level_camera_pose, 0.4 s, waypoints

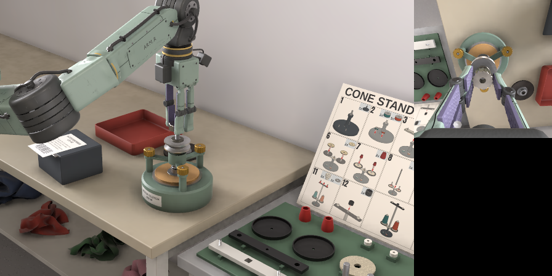R -51 587 1367, 0 100 0, -64 0 77, 34. Base. Camera 1571, 1 42 91, 100 -2 0
R487647592500600500436500577034 B500500500

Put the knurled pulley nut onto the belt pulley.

R487648592500600500431500573026 B499500500
